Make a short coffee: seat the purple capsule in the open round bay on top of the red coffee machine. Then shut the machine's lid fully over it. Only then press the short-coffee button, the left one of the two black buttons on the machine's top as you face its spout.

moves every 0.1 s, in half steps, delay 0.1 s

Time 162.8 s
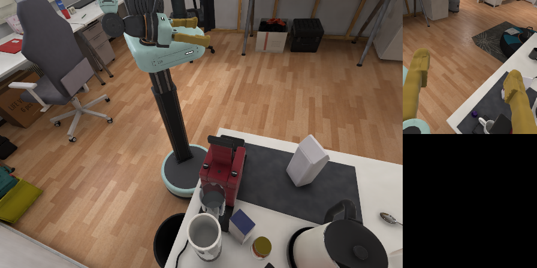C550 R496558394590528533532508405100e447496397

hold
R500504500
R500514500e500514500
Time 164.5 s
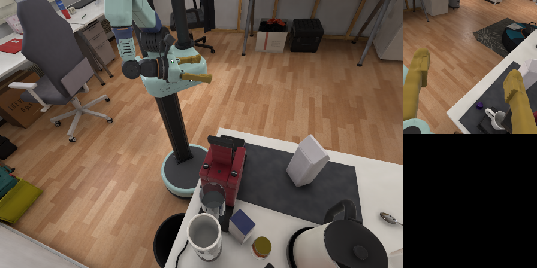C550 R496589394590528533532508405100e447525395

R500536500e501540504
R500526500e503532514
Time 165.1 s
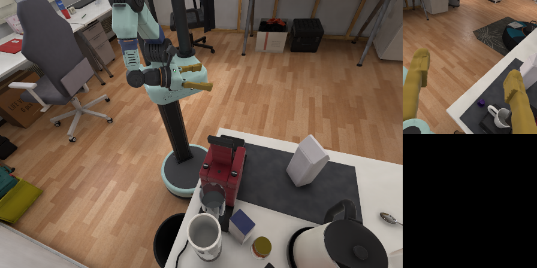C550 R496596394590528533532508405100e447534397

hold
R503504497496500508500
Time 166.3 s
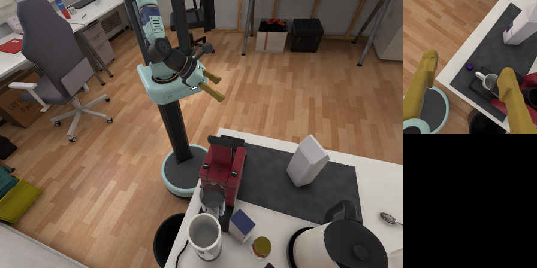C550 R508604384570571506506503400078e455528416

R538514482497536514495
R537514484497538510500
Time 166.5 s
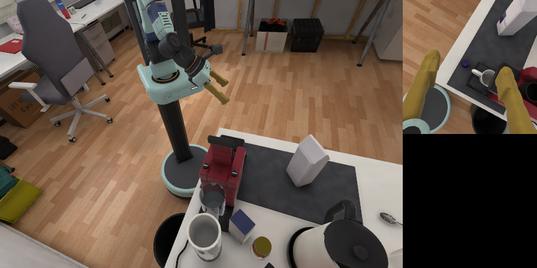C550 R513606382565576497493501400073e455528417

R536512489498540507495
R533514492501540504500
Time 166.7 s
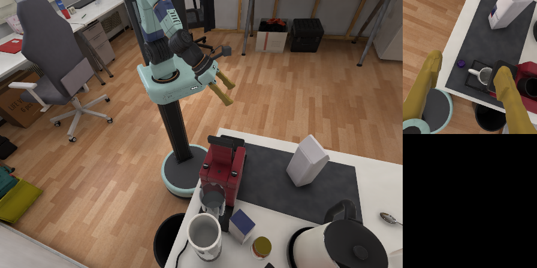C550 R518608380560578485476500403067e456528418

R531514493501540502495
R530516493501540502500
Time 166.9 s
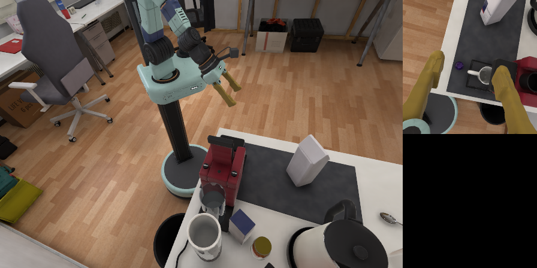C550 R521609379557579476461500408062e459528417

R528520496501538502495
R527522499501538502500
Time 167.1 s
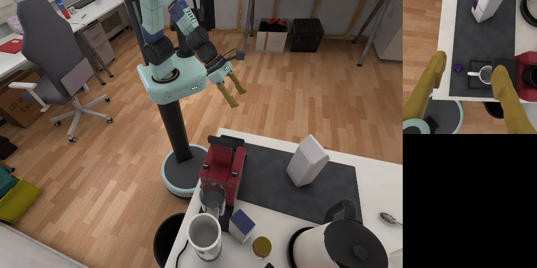C550 R525612379552580469449500414057e463529416

R526524501500540500495
R522526503497540499500
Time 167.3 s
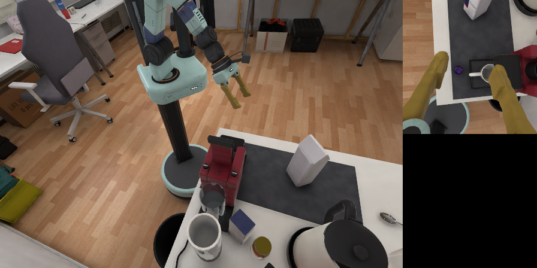C550 R527614379547580463439499420053e465529415

R520530503498538501500
R519534506498538501500
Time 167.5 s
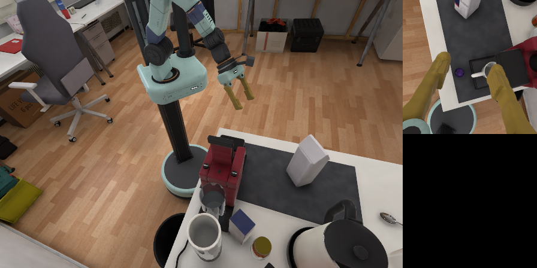C550 R529617379541580456428499431052e471531415

R517538506497538499500
R514540508497536499500
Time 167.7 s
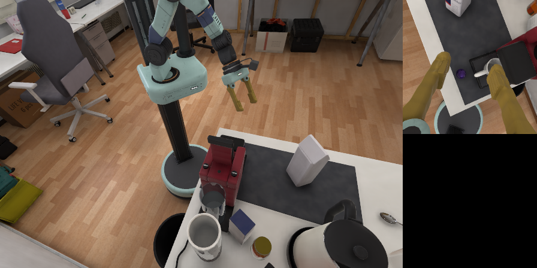C550 R531621380534579450419498442052e478534416

R511542507497536499497
R509546507497538499497
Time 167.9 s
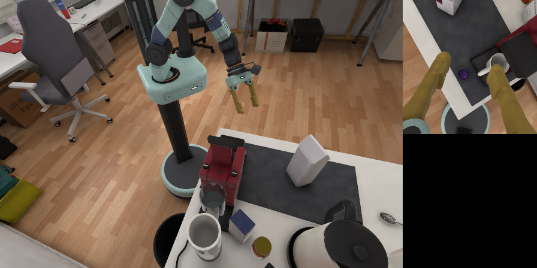C550 R533625380527579445411498454052e484538417

R508550510497538499500
R504554511496538499500
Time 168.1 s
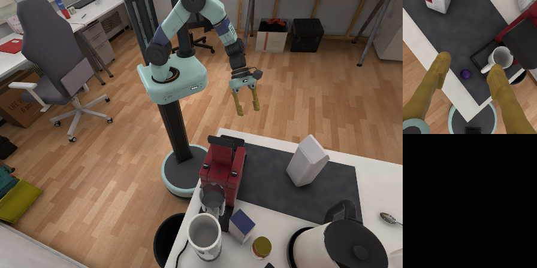C550 R534631381518578440405497468052e490543418

R502556510496538499497
R501560508497536499500
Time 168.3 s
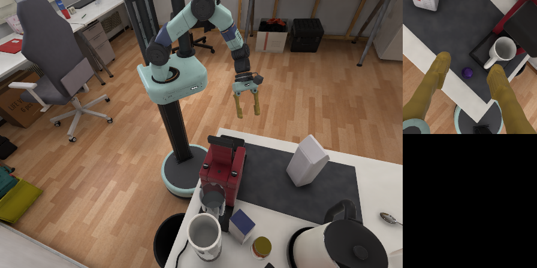C550 R534637382509577436402497482052e496549420

R498562507497536499500
R496564508497536497497
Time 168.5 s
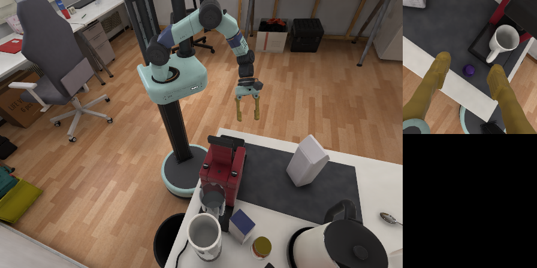C550 R534643383500576435400497496049e501557421

R492564507499538496500
R491564505499536496500
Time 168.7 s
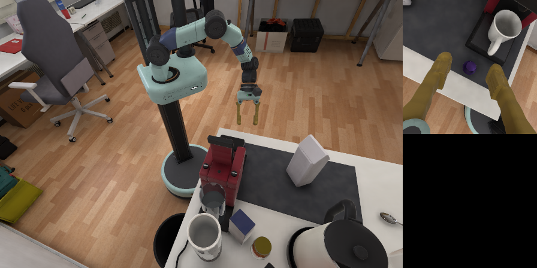C550 R534651384491575434401498510049e505565422

R490560502499532496500
R492546501501524497500
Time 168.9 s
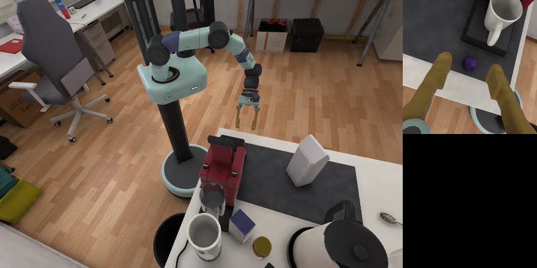C550 R532657385483574435403499524049e507574422

R496530499501516497500
R498514501501508497500
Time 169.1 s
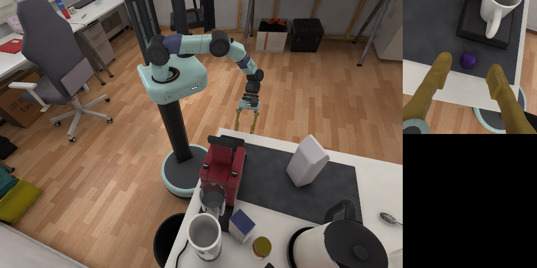C550 R531663384477574437406499533049e508583422

hold
R500500500
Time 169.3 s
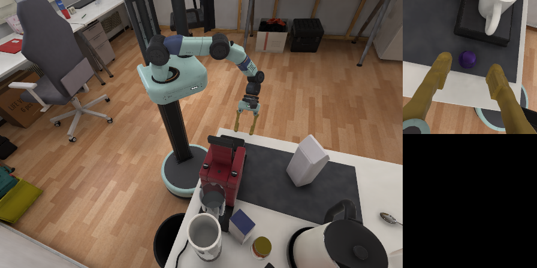C550 R531663385477575438406500534049e508584422

hold
R499502496
